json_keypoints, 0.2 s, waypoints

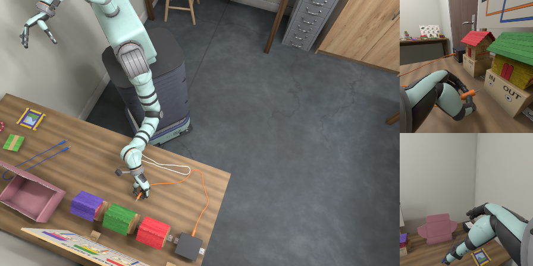R 355 69 442, 20 75 -63, 96 -4 26, 81, tips 13 -10 103, 18 89 104, 3 90 105. L 294 692 42, 57 39 -72, 57 -82 1, 1, tips 16 -29 90, 15 -47 92, 5 -38 53. Base. Camera 134 970 1210, -18 -34 -92, -89 46 0
{"right": {"points": [330.4, -21.5, 517.5, 306.2, 71.0, 429.2, 403.2, 66.5, 455.2], "thumb": [12.6, -10.3, 103.3], "index": [17.8, 89.0, 104.3], "middle": [3.4, 89.6, 105.3]}, "left": {"points": [224.9, 644.7, 128.4, 299.7, 683.1, 42.1, 287.8, 700.2, 41.9], "thumb": [15.8, -29.1, 90.1], "index": [15.4, -47.5, 91.8], "middle": [5.3, -37.6, 52.9]}, "base": [0.0, 0.0, 0.000]}

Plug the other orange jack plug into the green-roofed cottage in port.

{"right": {"points": [330.0, -21.3, 517.5, 305.9, 71.2, 429.2, 403.0, 66.7, 455.4]}, "left": {"points": [236.1, 658.2, 124.8, 306.9, 702.2, 37.9, 294.4, 717.7, 37.8], "thumb": [19.0, -49.9, 76.8], "index": [20.6, -27.5, 75.6], "middle": [5.2, -37.7, 52.9]}}
